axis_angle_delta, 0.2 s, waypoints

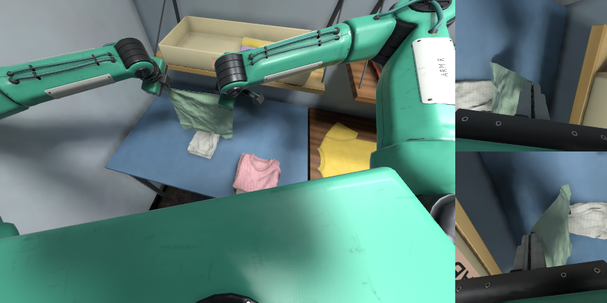R 572 -103 289, 54 -9 -84, -74 41 -52, 2. L 684 133 292, 55 -8 -83, 74 -41 53, 2. Base. Camera 122 -12 689, 49 -9 -87, -18 -98 0

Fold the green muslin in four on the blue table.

right position: 0.0 0.0 0.0; gripper: 0.3
left position: 0.0 0.0 0.0; gripper: 0.2
base: 0.0 0.0 0.0
